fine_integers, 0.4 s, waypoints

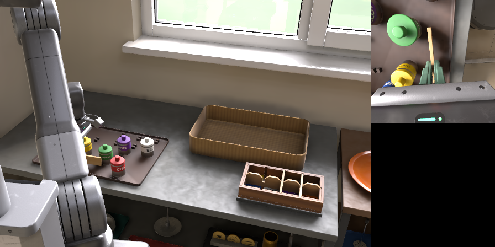R 564 183 45, 0 0 -100, -99 16 0, 5. Base. Camera -540 -289 858, 85 9 -51, 11 -99 0
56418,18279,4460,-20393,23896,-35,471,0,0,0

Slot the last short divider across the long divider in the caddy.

56112,16187,11771,-20993,23354,-51,0,-4,-9,-1
